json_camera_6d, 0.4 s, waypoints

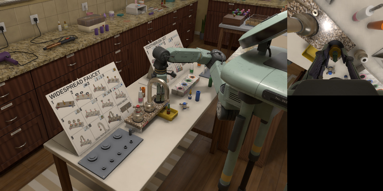R 88 1 1346, 0 84 53, -15 -53 84, 34. Base. Camera 1664, 0 -84 -54
{"arm": {"position": [0.088, 0.001, 1.346], "rotation": [-0.989, 0.080, -0.122, -0.146, -0.529, 0.836], "gripper": 0.034}, "base": [0.000, 0.000, 0.000]}

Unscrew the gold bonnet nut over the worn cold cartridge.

{"arm": {"position": [0.088, 0.001, 1.346], "rotation": [-0.990, 0.078, -0.119, -0.143, -0.529, 0.837], "gripper": 0.044}, "base": [0.000, 0.000, 0.000]}
